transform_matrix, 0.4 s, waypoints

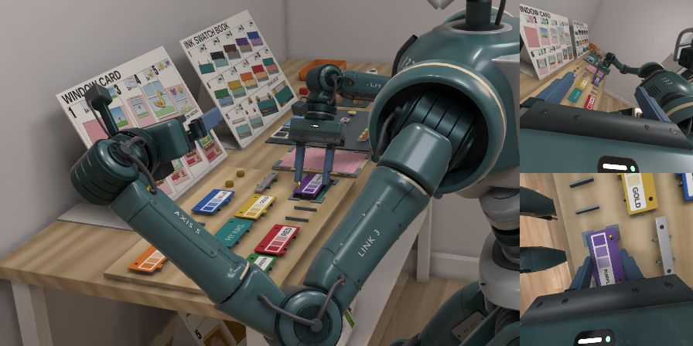R 368 -183 39, -1 45 -89, 100 2 0, 48. L 390 317 311, 8 -99 -7, -94 -10 33, 110. Base. Camera -123 1216 652, 37 -85 -37, -92 -38 -5
right matrix: -0.014 1.000 -0.006 0.368 0.893 0.015 0.449 -0.183 0.449 0.001 -0.893 0.039; gripper: 0.048
left matrix: 0.336 -0.939 0.078 0.390 -0.043 -0.098 -0.994 0.317 0.941 0.330 -0.073 0.311; gripper: 0.110
base: 0.000 0.000 0.000

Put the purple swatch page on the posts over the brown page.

right matrix: -0.014 1.000 -0.005 0.368 0.894 0.015 0.449 -0.183 0.449 0.002 -0.894 0.034; gripper: 0.061
